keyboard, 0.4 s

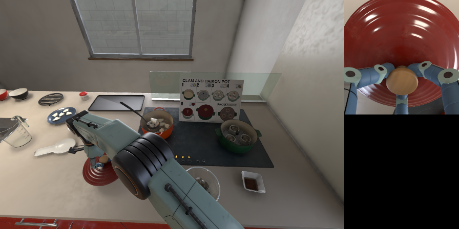R -323 613 361, 1 100 0, 24 0 97, 22, tips 0 -20 144, 15 9 143, -16 10 144. Base. Camera 719, 0 66 75, 100 0 0

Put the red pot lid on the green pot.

> d87 r42 w24 x15 middle 0 -1 -1
